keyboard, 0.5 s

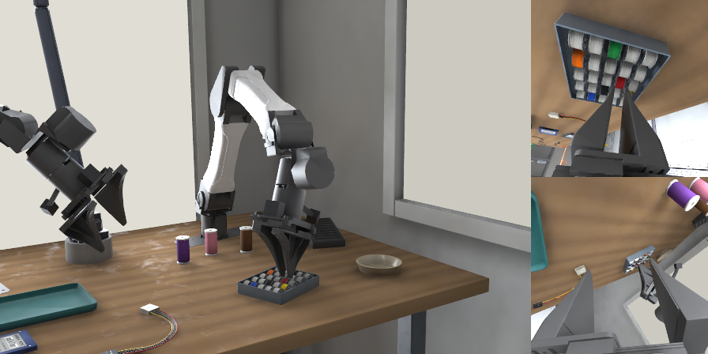R -294 270 1040, 69 72 8, 33 -42 85, 75. L 33 339 1008, -22 93 -30, 82 1 -58, 14. Camera 376, 0 16 99, 100 2 0

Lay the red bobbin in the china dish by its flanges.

L> a1 f10 w1 i1 j1
